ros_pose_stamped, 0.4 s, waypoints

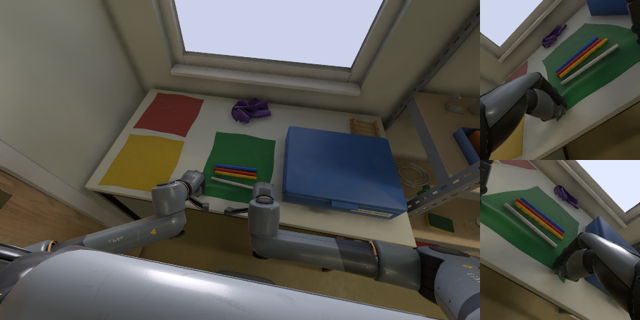R 398 -1 817, 3 0 -100, 100 -2 3, 0, tips 15 43 123, 24 51 125, 6 51 124, -13 50 121. L 401 204 817, 2 0 -100, -100 2 -2, 0, tips 16 -43 123, 24 -51 125, 6 -50 125, -13 -50 121. Base. Head 10 56. Camera 119 12 1478, 55 10 -83, 17 -99 0
right_pose: {position: {x: 0.3983, y: -0.0009, z: 0.8166}, orientation: {x: 0.715, y: 0.699, z: 0.010, w: 0.011}}
right_gripper: {position: 0.0000}
right_thumb: {thumb_x: 0.0154, thumb_y: 0.0434, thumb_z: 0.1231}
right_index: {index_x: 0.0238, index_y: 0.0510, index_z: 0.1250}
right_middle: {middle_x: 0.0056, middle_y: 0.0507, middle_z: 0.1245}
right_ring: {ring_x: -0.0128, ring_y: 0.0497, ring_z: 0.1208}
left_pose: {position: {x: 0.4011, y: 0.2036, z: 0.8165}, orientation: {x: -0.701, y: 0.713, z: -0.007, w: 0.010}}
left_gripper: {position: 0.0000}
left_thumb: {thumb_x: 0.0156, thumb_y: -0.0432, thumb_z: 0.1233}
left_index: {index_x: 0.0238, index_y: -0.0510, index_z: 0.1250}
left_middle: {middle_x: 0.0056, middle_y: -0.0500, middle_z: 0.1247}
left_ring: {ring_x: -0.0128, ring_y: -0.0499, ring_z: 0.1212}
base: {forward: 0.0000, left: 0.0000, turn_left: 0.000}
head: {pan: 0.173, tilt: 0.978}

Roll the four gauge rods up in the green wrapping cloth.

right_pose: {position: {x: 0.4042, y: 0.0002, z: 0.8226}, orientation: {x: 0.715, y: 0.699, z: 0.002, w: 0.000}}
right_gripper: {position: 0.0377}
right_thumb: {thumb_x: 0.0164, thumb_y: 0.0204, thumb_z: 0.1231}
right_index: {index_x: 0.0261, index_y: 0.0741, index_z: 0.1252}
right_middle: {middle_x: 0.0056, middle_y: 0.0746, middle_z: 0.1245}
right_ring: {ring_x: -0.0151, ring_y: 0.0724, ring_z: 0.1214}
left_pose: {position: {x: 0.4073, y: 0.2027, z: 0.8225}, orientation: {x: -0.701, y: 0.713, z: 0.002, w: -0.004}}
left_gripper: {position: 0.0367}
left_thumb: {thumb_x: 0.0162, thumb_y: -0.0192, thumb_z: 0.1234}
left_index: {index_x: 0.0259, index_y: -0.0737, index_z: 0.1247}
left_middle: {middle_x: 0.0056, middle_y: -0.0738, middle_z: 0.1243}
left_ring: {ring_x: -0.0148, ring_y: -0.0739, ring_z: 0.1212}
base: {forward: -0.0008, left: 0.0000, turn_left: 0.000}
head: {pan: 0.165, tilt: 0.982}
